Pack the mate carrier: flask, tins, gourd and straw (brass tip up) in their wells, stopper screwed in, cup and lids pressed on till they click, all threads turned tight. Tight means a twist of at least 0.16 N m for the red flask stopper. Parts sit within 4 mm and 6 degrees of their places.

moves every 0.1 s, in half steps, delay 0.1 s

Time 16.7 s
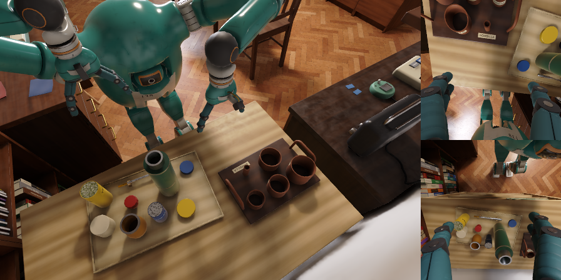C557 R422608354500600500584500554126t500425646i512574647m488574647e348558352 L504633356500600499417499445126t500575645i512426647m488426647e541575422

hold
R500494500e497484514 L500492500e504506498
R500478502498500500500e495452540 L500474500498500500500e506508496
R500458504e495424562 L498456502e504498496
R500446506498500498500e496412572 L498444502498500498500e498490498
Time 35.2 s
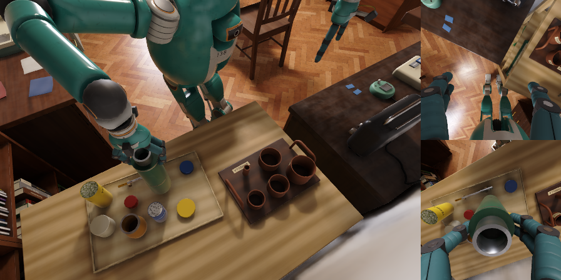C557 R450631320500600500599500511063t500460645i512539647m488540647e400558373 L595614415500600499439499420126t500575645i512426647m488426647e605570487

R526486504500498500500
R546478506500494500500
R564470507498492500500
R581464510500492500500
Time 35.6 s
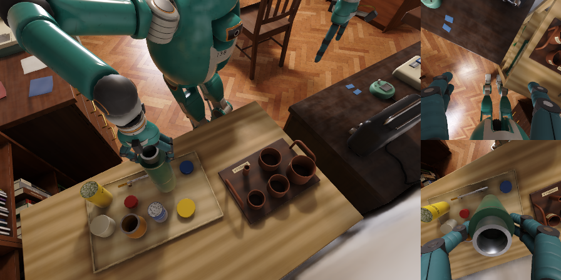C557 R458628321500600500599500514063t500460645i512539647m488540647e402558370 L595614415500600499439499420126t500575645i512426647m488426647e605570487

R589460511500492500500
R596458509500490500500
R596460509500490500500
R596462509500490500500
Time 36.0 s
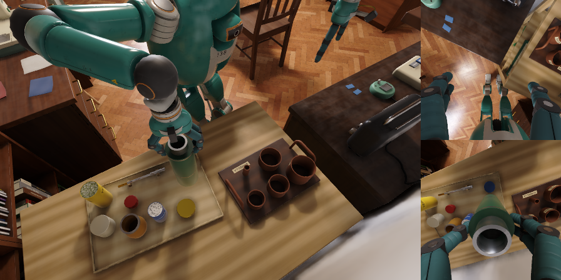C557 R480619323500600500598500522063t500460645i512539647m488540647e414563357 L595614415500600499439499420126t500575645i512426647m488426647e605570487

R596464509500490500500
R598470510500490498500
R598478510500490498500
R597486512500490500500e589516463
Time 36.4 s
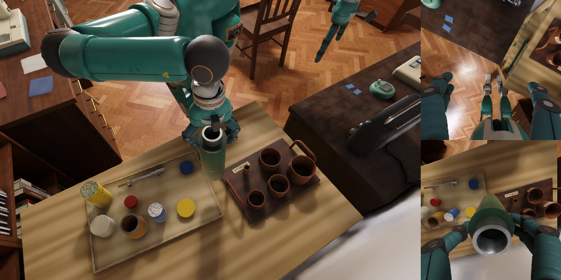C557 R499614324500600500596500528063t500460645i512539647m488540647e427568348 L595614415500600499439499420126t500575645i512426647m488426647e605570487

R599492512498490500500e595510471
R601494512498490500500e594510479
R602496510500488500500e597510486
R602492510500488498500
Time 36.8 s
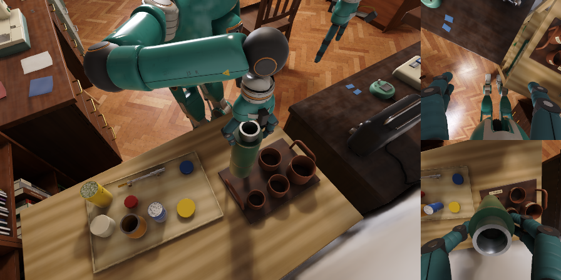C557 R522614326499600500593501536063t500460645i512539647m488540647e448571341 L595614415500600499439499420126t500575645i512426647m488426647e605570487

R599496512500490498500
R599494512500490498500
R599494512498488500500
R600494510498490500500
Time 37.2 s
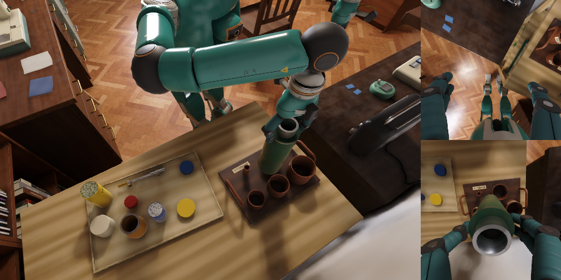C557 R547614328500600500589500545063t500460645i512539647m488540647e476573342 L595614415500600499439499420126t500575645i512426647m488426647e605570487

R600494510500490498500
R589494511500490498500
R575496510498492500500
R554494506498494500500
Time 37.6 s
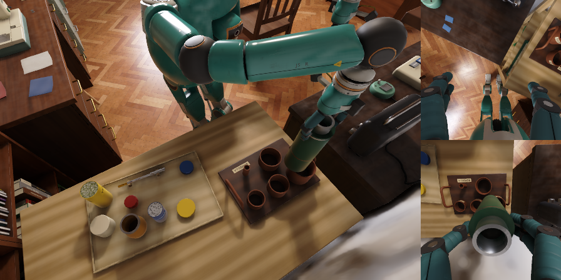C557 R567614330499600501586500551063t500460645i512539647m488540647e497573350 L595614415500600499439499420126t500575645i512426647m488426647e605570487

R532494502
R514494499
hold
hold
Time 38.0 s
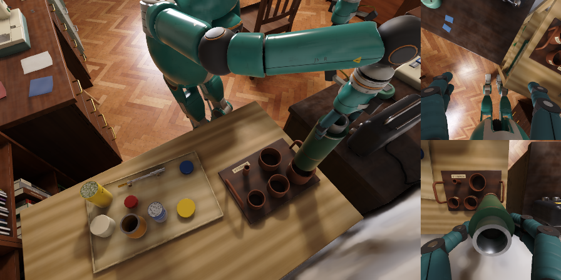C557 R571614330500600500585500552063t500460645i512539647m488540647e503573353 L595614415500600499439499420126t500575645i512426647m488426647e605570487

R498494502
hold
hold
hold
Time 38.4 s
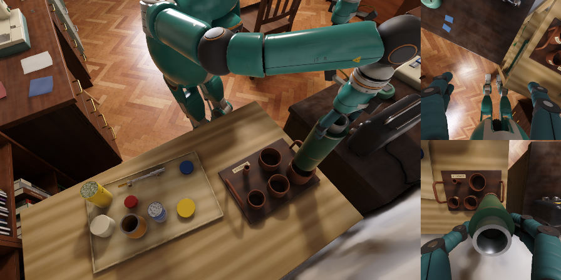C557 R571614331500600500585500552063t500460645i512539647m488540647e502573353 L595614415500600499439499420126t500575645i512426647m488426647e605570487

hold
hold
R498494502
hold
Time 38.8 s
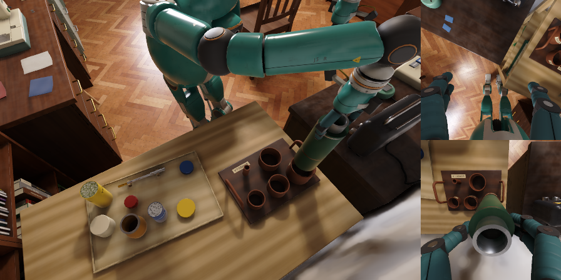C557 R571614331500600500585500552063t500460645i512539647m488540647e502573353 L595614415500600499439499420126t500575645i512426647m488426647e605570487

hold
hold
R498498502500500498500
R498506502
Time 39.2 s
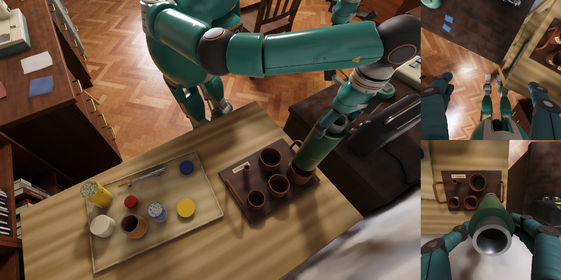C557 R571614331500600500585500552063t500460645i512539647m488540647e501573352 L595614415500600499439499420126t500575645i512426647m488426647e605570487

R496514500498500498500
R496518502
R498518502500500498500
R500518500
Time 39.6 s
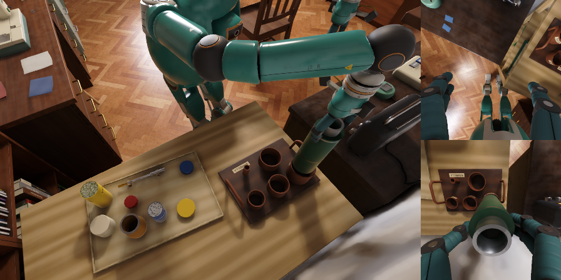C557 R571619331501600499585499552063t500460645i512539647m488540647e499576350 L595614415500600499439499420126t500575645i512426647m488426647e605570487

R498524500e492508493
R500530500e492510495
R500536502e494518496
R500538502e494520496
